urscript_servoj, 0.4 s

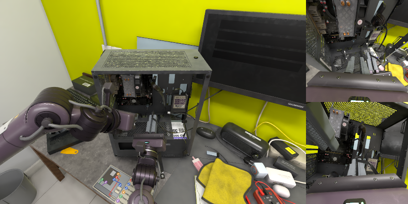R joints 8 -3 -53 94 60 7 -23, 565 1 268, 95 -13 29, -21 -95 25, 5. L joints 58 47 -47 126 -70 -41 122, 537 76 308, 73 -35 -59, -38 -92 9, 16. Torso joints 708. Base. Head 0 38. Camera 141 2 680, 79 0 -61, 0 -100 0
servoj([0.1398, -0.0503, -0.9304, 1.6403, 1.0444, 0.1302, -0.3948]) # right
rq_move(243) # right
servoj([1.0188, 0.8137, -0.8150, 2.1970, -1.2303, -0.7137, 2.1322]) # left
rq_move(219) # left
set_torso([0.708])
set_base([0.000, 0.000, 0.0000])
set_head([-0.0009, 0.6585])

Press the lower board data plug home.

servoj([0.1294, -0.0515, -0.9408, 1.6373, 1.0611, 0.1535, -0.4004]) # right
rq_move(255) # right
servoj([1.2816, 0.6464, -1.0041, 2.0359, -1.3821, -0.6248, 2.5266]) # left
set_base([0.000, 0.000, 0.0001])
